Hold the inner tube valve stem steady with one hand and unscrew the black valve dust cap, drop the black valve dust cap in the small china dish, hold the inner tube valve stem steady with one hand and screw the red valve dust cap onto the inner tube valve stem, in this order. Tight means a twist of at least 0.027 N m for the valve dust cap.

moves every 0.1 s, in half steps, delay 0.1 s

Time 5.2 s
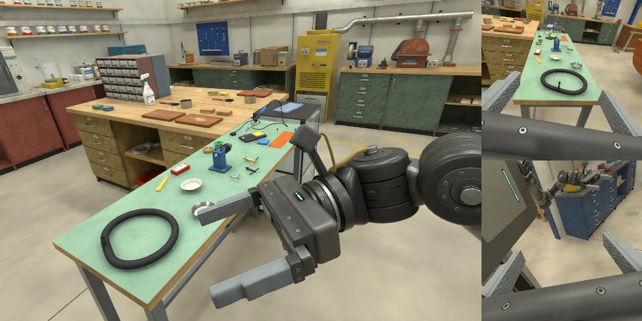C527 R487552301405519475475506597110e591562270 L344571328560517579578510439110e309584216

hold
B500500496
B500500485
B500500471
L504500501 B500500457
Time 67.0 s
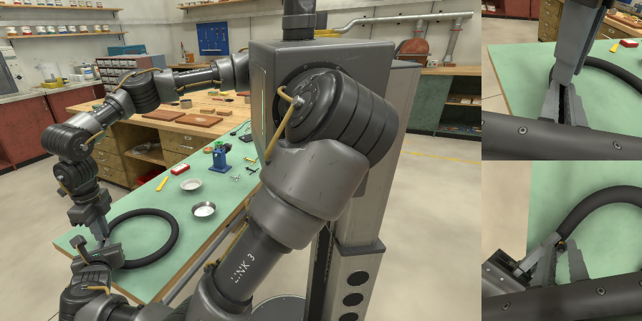C527 R393626388500600500530500595017e426534434 L393632389463526589592499538009e476603306

R500500500502612501500e502502496
R499500502500612500500e498498499
R502500501500612500500e500496500
R502500501500612500500e500496500
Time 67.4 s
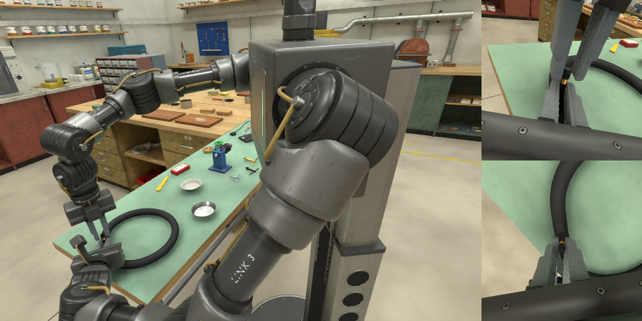C527 R393626388500600500584500555017e426534434 L393632389463526589592499538009e476603306

R500500500500614500500e501500498
R500500500500612500500e502500501
R500498500500614500500e500500500
R500500500500612500500e502500501
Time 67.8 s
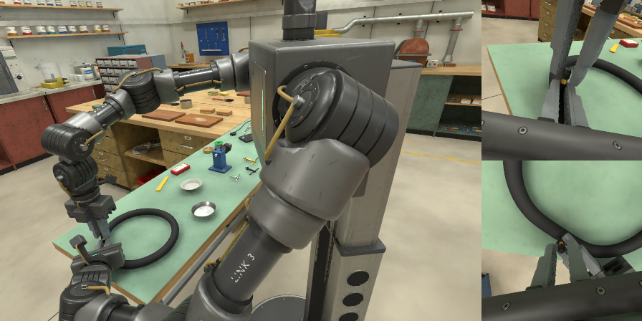C527 R393626388500600500598500478017e426534434 L393632389463526589592499538009e476602306

R500500500500614500500e501500498
R500500500500612500500e501500498
R502500501500612500500e501502503
R502498501500588500500
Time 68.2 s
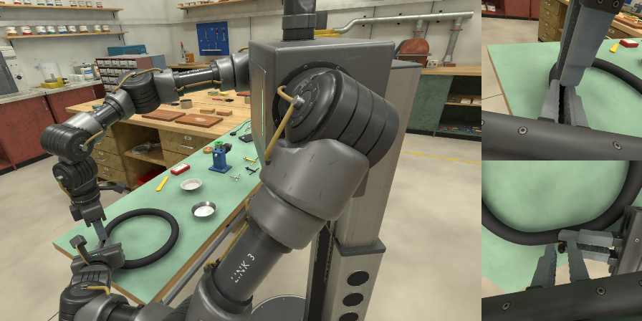C527 R393626388500600500552500415017e426534434 L393632389463526589592499538009e476603306

R500500500500546500500
R500500500500514500500
hold
R500498500500500500483
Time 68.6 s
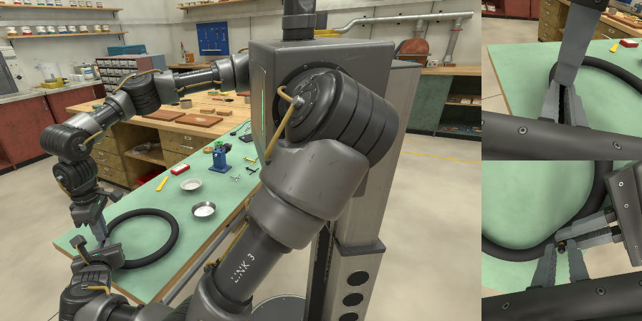C527 R393626388500600500515500401017e426535434 L393632389463526589592499538009e476603306

R500500500
hold
hold
hold
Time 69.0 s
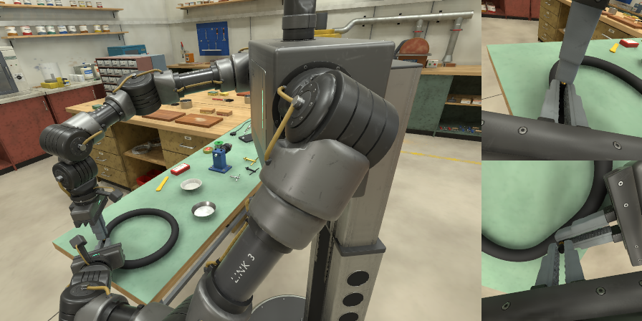C527 R393626388500600501515501401009e426535434 L393632389463526589592499538009e476603306

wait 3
R500500500500454500500
R500500500500410500500
R500500500500388500500
R500500500500386500500e500472494
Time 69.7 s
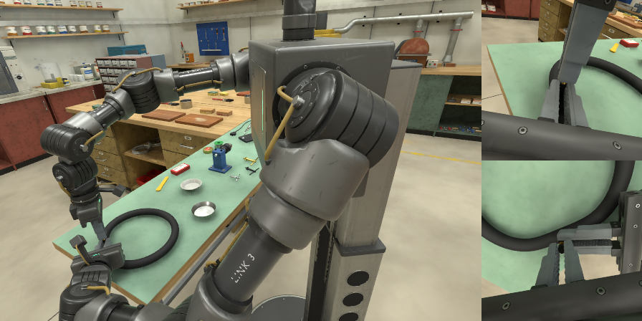C527 R393626388500600500552500415009e426534434 L393632389463526589592500538009e476603306

R500500500500384500500
R500500500500384500500
R501500498500386500500
R503500499500386500500
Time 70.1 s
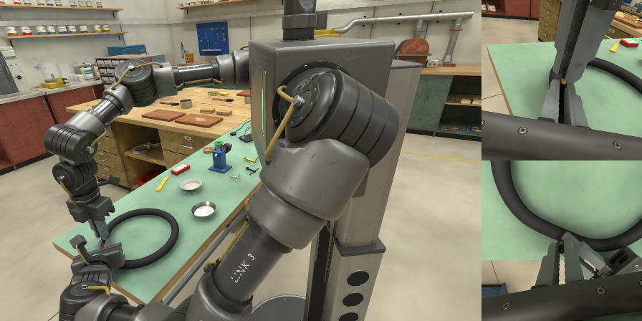C527 R393626388500600500598500480009e426528432 L393632389463526589592500538009e476603306

R503500499500386500500e501492498
R500500500500386500500
R500500500498386499500e500500504
R500500500498384499500e498502506
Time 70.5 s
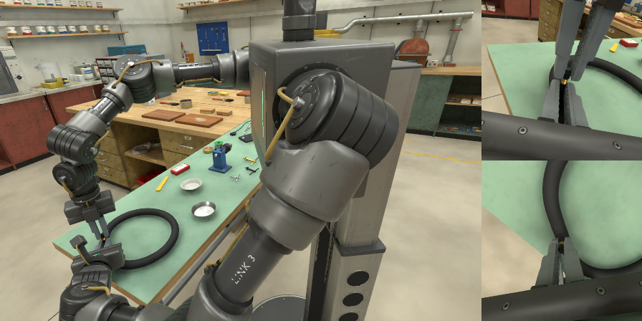C527 R393626388500600501582500557009e427525431 L393632389463526589592500538009e476603306

R502500501500384500500e498506506
R500500500500384500500e500502500
R500500500500384500500e497502501
R500500500500386500500e499502502
